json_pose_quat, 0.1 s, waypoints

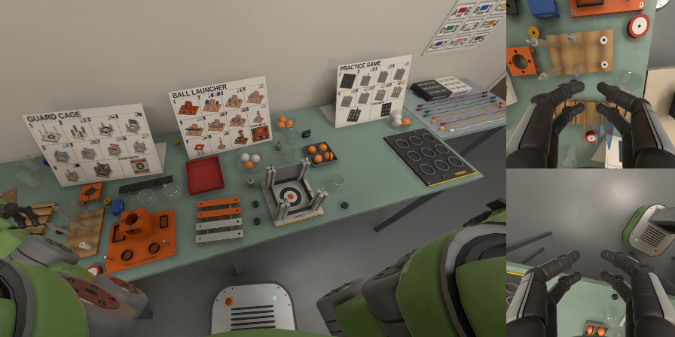R 228 -612 191, 0 0 -100, -47 88 0, 29, tips 19 -23 146, 18 23 147, -18 23 147, -18 -23 147. L 335 653 159, 0 -1 -100, -100 -10 0, 17, tips 18 16 146, 18 -17 146, -18 -16 146, -18 17 146. Base. Camera 105 -4 732, 58 -4 -81, -6 -100 0
{"right": {"position": [0.228, -0.612, 0.191], "rotation": [0.000, 0.242, -0.970, -0.001], "gripper": 0.029, "thumb": [0.019, -0.023, 0.146], "index": [0.018, 0.023, 0.147], "middle": [-0.018, 0.023, 0.147], "ring": [-0.018, -0.023, 0.147]}, "left": {"position": [0.335, 0.653, 0.159], "rotation": [0.004, 0.741, -0.671, 0.005], "gripper": 0.017, "thumb": [0.018, 0.016, 0.146], "index": [0.018, -0.017, 0.146], "middle": [-0.018, -0.016, 0.146], "ring": [-0.018, 0.017, 0.146]}, "base": [0.000, 0.000, 0.000]}

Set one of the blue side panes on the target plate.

{"right": {"rotation": [0.000, 0.241, -0.970, 0.001], "gripper": 0.030, "thumb": [0.018, -0.023, 0.147], "middle": [-0.018, 0.023, 0.146]}, "left": {"position": [0.284, 0.730, 0.151], "rotation": [0.002, 0.739, -0.673, 0.002], "thumb": [0.018, 0.017, 0.146]}}
